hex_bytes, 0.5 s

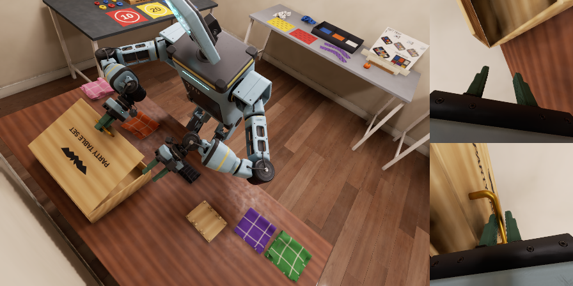R -333 771 644, -57 47 -67, -29 -88 -38, 16. L -101 811 470, -68 56 -48, 67 74 -9, 46. Base. Camera 1005, 15 76 63, 98 -19 0

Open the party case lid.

80391E81F8697E7806DCA78875F8B598575BA40944800800800
